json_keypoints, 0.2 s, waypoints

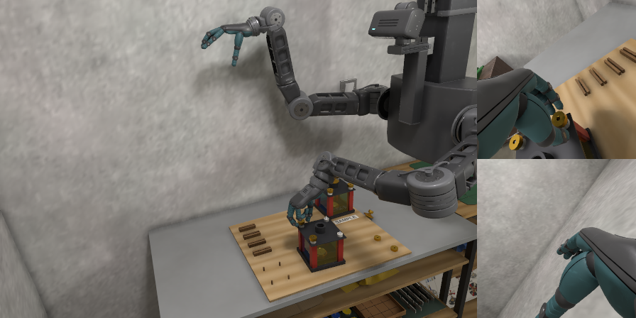R 666 -286 709, 59 -6 -81, 80 -7 59, 96, tips 15 -12 123, 21 106 124, 4 106 125, -13 107 122. L 513 -20 148, 0 -1 -100, -100 -2 0, 33, tips 15 -23 125, 24 -71 125, 6 -70 125, -10 -40 66. Base. Camera 970 881 830, -25 -88 -39, -94 31 -10
{"right": {"points": [595.1, -279.5, 805.6, 619.5, -282.3, 674.6, 712.5, -289.9, 743.4], "thumb": [14.9, -12.0, 123.1], "index": [21.1, 105.7, 124.2], "middle": [3.9, 106.3, 125.3], "ring": [-12.5, 106.7, 121.6]}, "left": {"points": [513.5, -19.4, 267.6, 487.0, -20.6, 147.6, 539.5, -19.8, 147.5], "thumb": [14.8, -23.0, 124.8], "index": [23.9, -70.8, 125.4], "middle": [6.5, -70.4, 125.4], "ring": [-10.2, -40.5, 65.7]}, "base": [0.0, 0.0, 0.000]}

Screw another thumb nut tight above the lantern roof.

{"right": {"points": [595.2, -279.5, 805.7, 619.5, -282.3, 674.7, 712.6, -289.9, 743.6]}, "left": {"points": [515.1, -20.8, 267.7, 491.3, -33.5, 147.9, 537.8, -9.0, 147.6], "thumb": [14.8, -23.1, 124.9], "index": [23.8, -70.6, 125.4], "middle": [6.5, -70.3, 125.4], "ring": [-10.2, -40.4, 65.8]}, "base": [0.1, 0.0, 0.000]}
